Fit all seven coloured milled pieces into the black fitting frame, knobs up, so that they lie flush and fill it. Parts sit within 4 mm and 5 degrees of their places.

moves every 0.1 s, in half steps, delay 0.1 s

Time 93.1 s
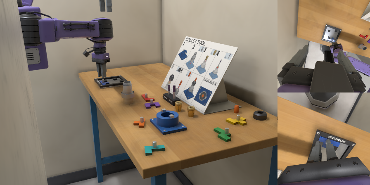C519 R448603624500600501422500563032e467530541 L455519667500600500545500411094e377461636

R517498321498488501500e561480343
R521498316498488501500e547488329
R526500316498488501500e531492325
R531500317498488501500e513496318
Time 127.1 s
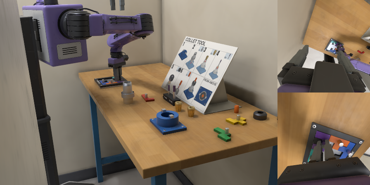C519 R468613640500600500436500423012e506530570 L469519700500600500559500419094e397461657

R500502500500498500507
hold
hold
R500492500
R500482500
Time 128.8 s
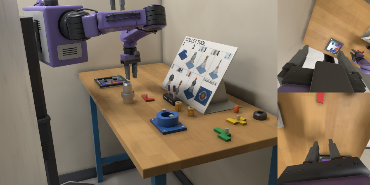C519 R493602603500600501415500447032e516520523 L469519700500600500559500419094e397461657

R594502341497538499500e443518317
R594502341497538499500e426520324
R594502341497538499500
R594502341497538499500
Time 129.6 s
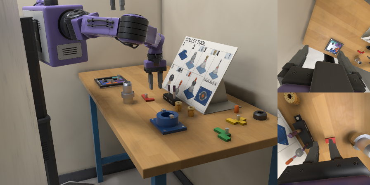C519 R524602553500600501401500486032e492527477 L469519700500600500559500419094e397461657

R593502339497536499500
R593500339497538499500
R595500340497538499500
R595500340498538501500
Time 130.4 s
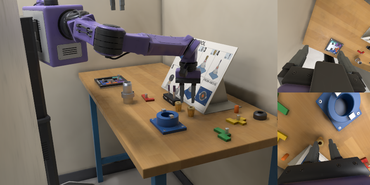C519 R553603505499600501403499525032e480532469 L469519700500600500559500419094e396461657

R594500341499538498500
R595500342497538499500
R587506353497534499500
R573516374497530499500
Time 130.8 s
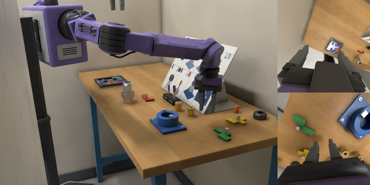C519 R566603485499600501409499542032e487529473 L469519700500600500559500419094e396461657

R555524407496522497500
R536526440
R520520466
hold
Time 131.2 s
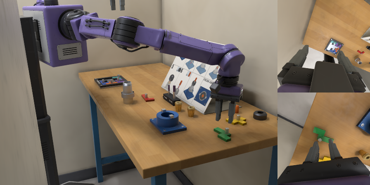C519 R575606471499600501414499552032e496527480 L469519700500600500559500419094e396461657

R503506494499502498500
R501502497
hold
hold
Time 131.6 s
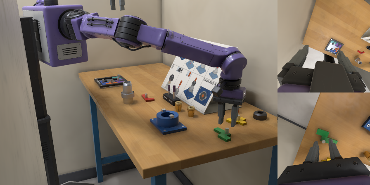C519 R575607470500600500415500553032e496527481 L469519700500600500559500419094e396461657

R502510499
R502522499
R500536500
R501540502500500500492
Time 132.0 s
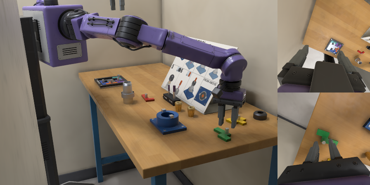C519 R576611469500600500415500553032e497527482 L469519700500600500559500419094e396461657

R501536502
R500526500
hold
hold
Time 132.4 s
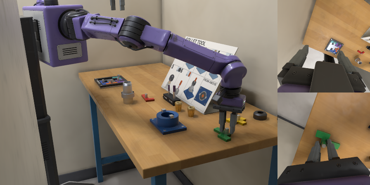C519 R576615470500600500415500553024e499528485 L469519700500600500559500419094e396461657

hold
hold
R500500500500500500476
hold
R500500500
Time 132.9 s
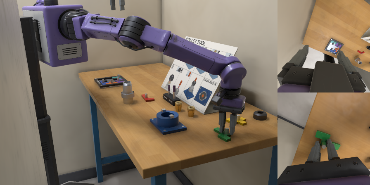C519 R576615470500600500415500553012e499528485 L469519700500600500559500419094e396461657

hold
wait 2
R500490500
R500474500
R498444501
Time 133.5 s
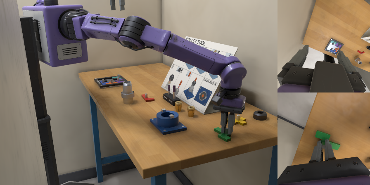C519 R576614469500600500415500553012e499528484 L469519700500600500559500419094e396461657

R493420508500498500500
R480414531500492500500
R463424558500486500500
R443448592500480500500
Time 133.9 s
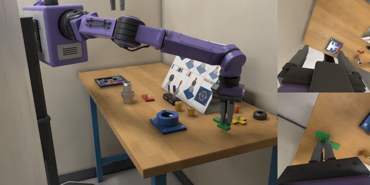C519 R573603473500600500414500550012e492528477 L469519700500600500559500419094e397461657

R427470618500474500500e430522449
R416486636500470500500
R410494646500468500500
R405496649500466500500
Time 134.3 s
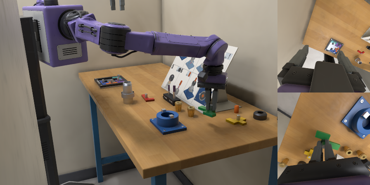C519 R562599492501600500407501537012e481531470 L469519700500600500559500419094e397461657

R404498651501466502500
R403498652501466502500
R403500652501466502500
R403500654501466502500
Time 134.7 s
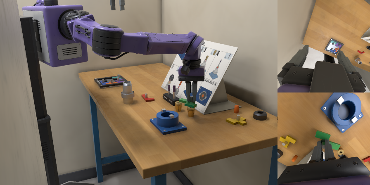C519 R547599514501600499402501521012e478532468 L469519700500600500559500419094e397461657

R403502654501466502500
R401502653502466504500
R401502653502466504500
R401500653502466504500
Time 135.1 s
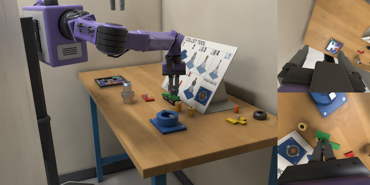C519 R533599537501600500400501503012e483530471 L469519700500600500559500419094e397461657

R401500653501466502500
R401502653501466502500
R401502653501466502500
R400502652501466502500
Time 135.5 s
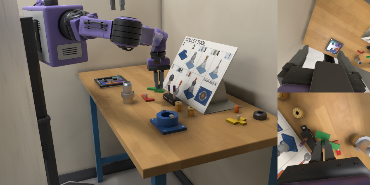C519 R517599563501600500401501483012e497526481 L469519700500600500559500419094e396461657

R402502651501466502500
R400502652501466502500
R400502652501466502500e581472663
R400502652502466504500e564480674
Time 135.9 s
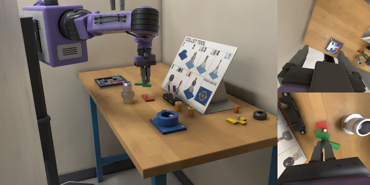C519 R502599586501600499406501466012e511519503 L469519700500600500559500419094e396461657

R398502652502466504500e548488678
R398500652502466504500e530492686
R398500652501466502500e511496689
R398500652501466502500e496502682
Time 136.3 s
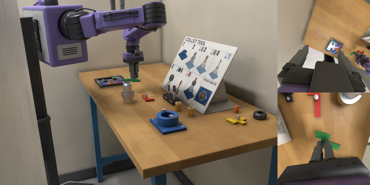C519 R489599606501600499412500452012e517517531 L469519700500600500559500419094e396461657

R398500652501466502500e477508681
R398500652501466502500e464514669
R398500652501466502500e447520667
R400500652504466503500e436526655
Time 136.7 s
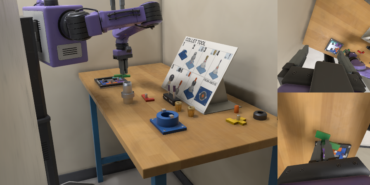C519 R475599628501600499422500437012e512519559 L469519700500600500559500419094e396461657

R401502646504468503500e424528645
R413506629504472503500e425532622
R426516603501476502500
R449536570
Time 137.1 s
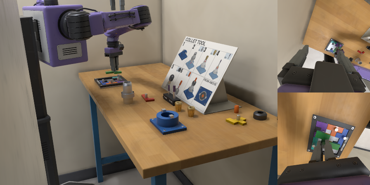C519 R460600650501600499434500425012e501523578 L469519700500600500559500419094e396461657

R469556539
R484558517
R492548506e493534504
R496530500e499524498
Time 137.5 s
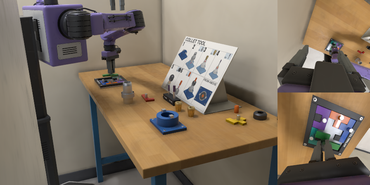C519 R458607654500600500435500424012e496528583 L469519700500600500559500419094e396461657

R497516499e501514497
hold
hold
hold
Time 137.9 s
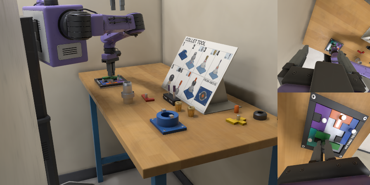C519 R458609654500600500435500424012e496530583 L469519700500600500559500419094e396461657

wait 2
R498502501
R498506501
R498510501
R500512500
R500514500
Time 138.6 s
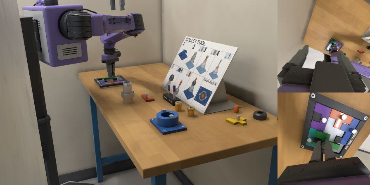C519 R458611654500600500436500424012e496531584 L469519700500600500559500419094e396461657

R500514500
R500514500
hold
hold
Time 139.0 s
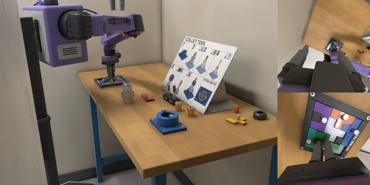C519 R458613654500600500436500424012e495532584 L469519700500600500559500419094e396461657

R499502498
hold
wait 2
R500500500500500500510
R500500500500500500507
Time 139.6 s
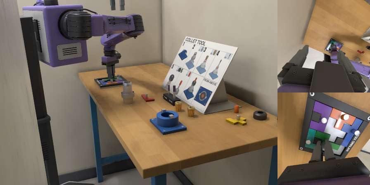C519 R457613654500600500436500424012e495532584 L469519700500600500559500419094e396461657

hold
hold
hold
R500490500
R502476499
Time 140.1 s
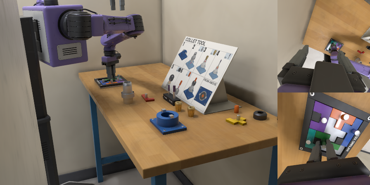C519 R457613654500600500436500424019e495532584 L469519700500600500559500419094e396461657

R504452495500498500500e512476489
R509436486
R522440461500494500500
R540458431500490500513e554468435
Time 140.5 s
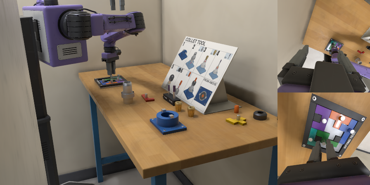C519 R459605652500600500436500423019e498527582 L469519700500600500559500419094e396461657

R560478397500486500500e571480403
R574490372500482500500e577484377
R582496356500480500500e576490355
R584500348498478501500e564494345
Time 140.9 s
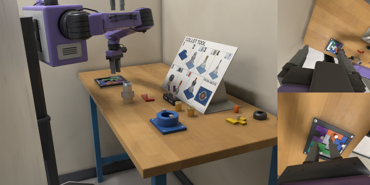C519 R469602635500600501443501418032e509524565 L469519700500600500559500419094e396461657

R586500347498478501500e551496337
R588502346497478499500e536498326 Le500502500
R588500346497478499500e522498320
R587502344497478499500e503504312
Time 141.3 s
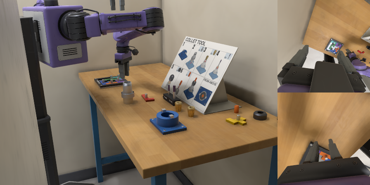C519 R483602613500600501453501412032e517523539 L469519700500600500559500419094e396461657

R586502343498478501500e484508309
R586502343498478501500e464510310
R585502345498478501500e447510317
R583504351497480499500e432510332
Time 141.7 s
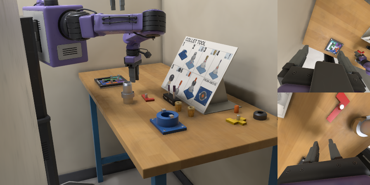C519 R496602589500600501463501407032e514525510 L469519700500600500559500419094e396461657

R571514371497482499500e432514364
R557524395497486499500
R537530430497490499500
R521528459
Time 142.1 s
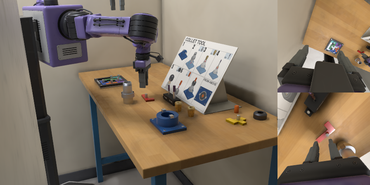C519 R506605572500600501471501404032e505527491 L469519699500600500559500419094e396461657

R511520483
hold
hold
hold
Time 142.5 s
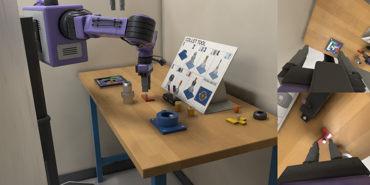C519 R508607570500600500472500404032e504527490 L469519700500600500559500419094e396461657

hold
R497512499
R497524499
R497536499
R498542501500500500492
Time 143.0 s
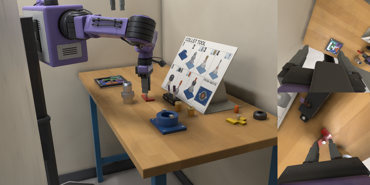C519 R507610570500600500472500404032e504528491 L469519700500600500559500419094e396461657

R500536500
R500526500
hold
R500506500
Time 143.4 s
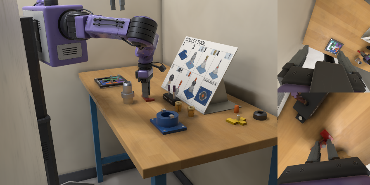C519 R507615570500600500472500404024e505529492 L469519700500600500559500419094e396461657

hold
hold
hold
R500500500500500500476
hold
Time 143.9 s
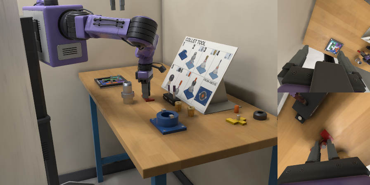C519 R507615570500600500472500404012e505529492 L469519700500600500559500419094e396461657

hold
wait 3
R500488500
R498472501
R497440504500502500500
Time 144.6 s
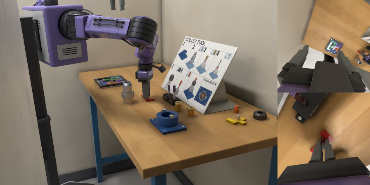C519 R507614570500600500472500404012e505528492 L469519700500600500559500419094e396461657

R491416512500506500500
R472414538500518500500
R452430567500532500500
R428456602500548500500e560480607
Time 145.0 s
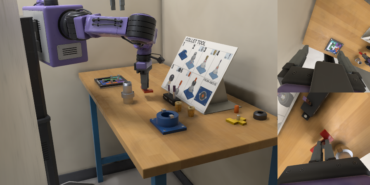C519 R503601576500600500462500407012e506525493 L469519699500600500559500419094e396461657

R412478627500560500500e569482645
R400490643501568502500e564484674
R393496651501572502500e551478695
R391498652503574501500e528480705
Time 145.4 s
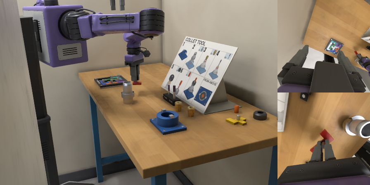C519 R491599594500600499436500423012e516522518 L469519700500600500559500419094e396461657

R389498653503574501500e508478705
R387500654503574501500e485480701
R387498654503574501500e465484693
R387500654503574501500e446486686
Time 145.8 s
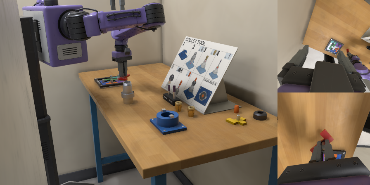C519 R474599617500600499412500453012e515519549 L469519700500600500559500419094e396461657

R387500654503576501500e427494678
R389498653503576501500e412492665
R392498649503574501500e402502651
R402502634503566501500e402504626
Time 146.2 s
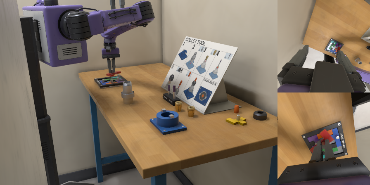C519 R457599640500600499400500491012e502517576 L469519700500600500559500419094e396461657

R416512613503556501500e409514601
R442534579503538501500e430524572
R467554548503524501500e456536542
R487558523
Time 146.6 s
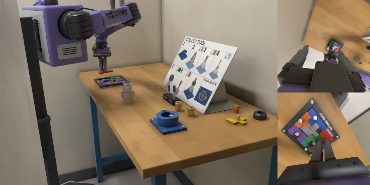C519 R446603654500600499401500515012e490520589 L469519700500600500559500419094e396461657

R496548509
R502530504
R500516500
hold
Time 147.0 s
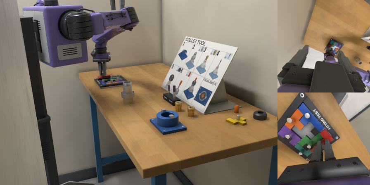C519 R445609655500600500402500517012e488524590 L469519700500600500559500419094e396461657

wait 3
R502500499
R502502499
R502506499
R502510499
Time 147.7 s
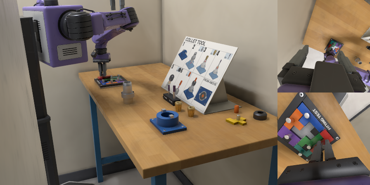C519 R445610655500600500402500517012e489524590 L469519700500600500559500419094e396462657

R502512499
R500514500
R500514500
R500514500
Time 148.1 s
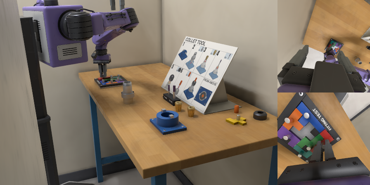C519 R445612655500600500402500517012e488525590 L469519700500600500559500419094e396462657

hold
R500506500
hold
hold
